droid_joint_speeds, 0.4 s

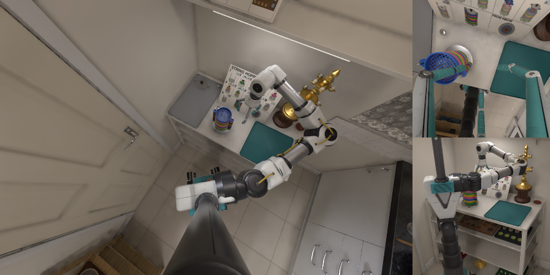R joints 97 72 -78 109 -83 106 3, 428 -327 235, 0 0 -100, -82 -57 0, 89, tips 0 -51 199, 44 25 199, -45 26 200. Torso joints 378. Base. Camera 50 -18 1015, 33 -5 -94, -17 -99 0

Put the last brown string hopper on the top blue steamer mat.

[-0.14, 0.63, 0.00, 0.19, -0.06, -0.13, -0.15, 0.55, 0.000, 0.011, 0.000, 0.000, 0.001, 0.000, 0.001, 0.000, 0.000, 0.000, 0.000, 0.000, 0.000]
